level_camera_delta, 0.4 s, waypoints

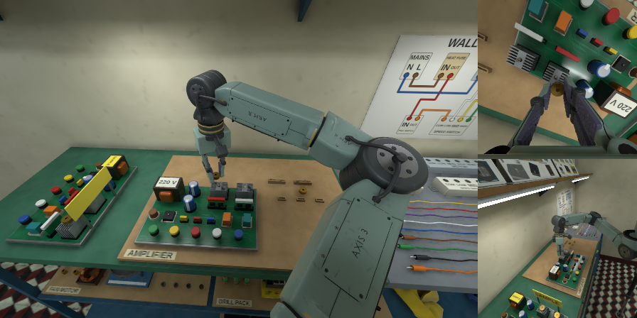R -69 387 431, 0 100 2, -92 0 -40, 22. Base. Head 4 38. Camera 504, 0 62 79, 100 0 0

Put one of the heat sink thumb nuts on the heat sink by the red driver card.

R507514492498495499490 B500500500
